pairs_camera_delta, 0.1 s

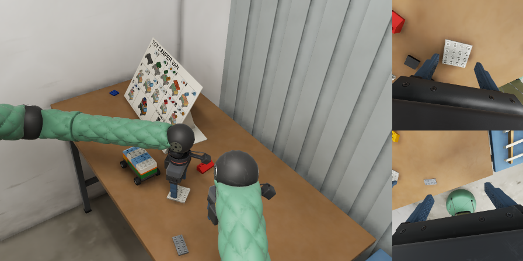R 67 241 861, -5 76 65, 46 59 -66, 110. L -59 182 1234, -5 76 64, -30 60 -74, 77. Base. Camera 993, 5 -76 -65

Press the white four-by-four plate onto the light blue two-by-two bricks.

R: position x=+0 y=+0 z=+0 | L: position x=+1 y=+9 z=+11 | base forward=+0 left=+0 turn_left=+0.0
